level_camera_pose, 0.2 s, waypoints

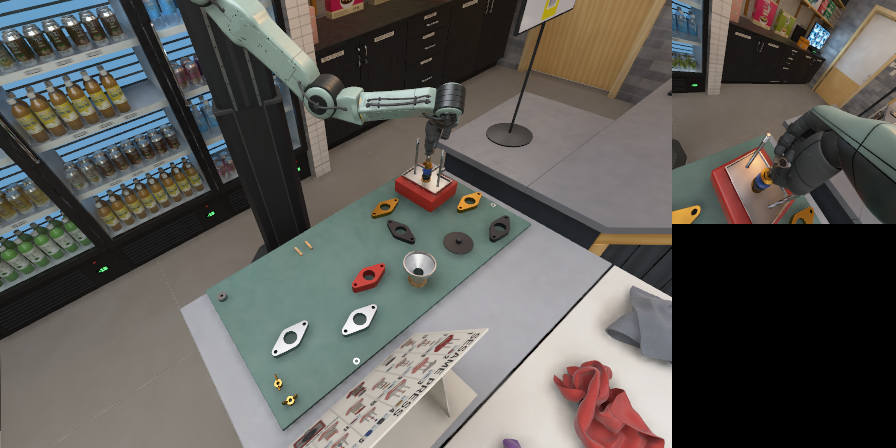R 244 636 924, -10 99 6, 36 -2 93, 18, tips 20 37 148, 31 73 150, 8 75 150, -14 51 68. Base. Camera 1685, -7 72 69, 100 10 0
R561659481490599506536498593018t500500500i500500500m500500500r500500500 B500500500

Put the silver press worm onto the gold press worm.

R561660481490599506536498593003t501511498i499495498m499495498r500499500
